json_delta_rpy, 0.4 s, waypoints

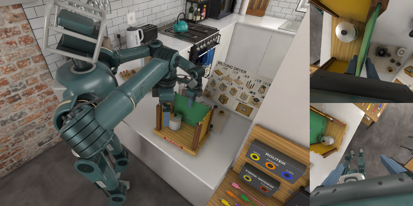R 358 -207 439, 0 0 -100, 0 -100 0, 110. L 545 104 199, -1 0 -100, 63 77 -1, 26. Base. Camera 305 -701 899, 3 76 -65, 100 -4 0

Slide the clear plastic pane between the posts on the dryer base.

{"right": {"position": {"x": -0.4, "y": -0.1, "z": 0.1}}, "left": {"position": {"x": -10.3, "y": 22.9, "z": 54.9}, "rotation": {"roll": 0.0, "pitch": 0.0, "yaw": -0.5}}, "base": {"forward": 0.0, "left": -0.1, "turn_left": 0.0}}
